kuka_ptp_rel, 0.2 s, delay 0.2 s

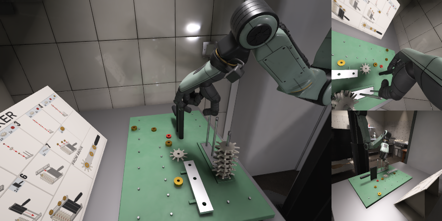R joints -20 10 116 -34 -107 30, 540 56 188, -17 -16 -97, 86 -51 -6, 20, tips 23 29 128, 22 84 131, 8 53 89, -13 48 79. Torso joints 816. Base. Camera 631 481 422, 2 -89 -46, -100 0 -4

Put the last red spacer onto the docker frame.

PTP_REL {A1 1.01, A2 3.13, A3 -7.39, A4 -4.21, A5 -0.87, A6 3.99}
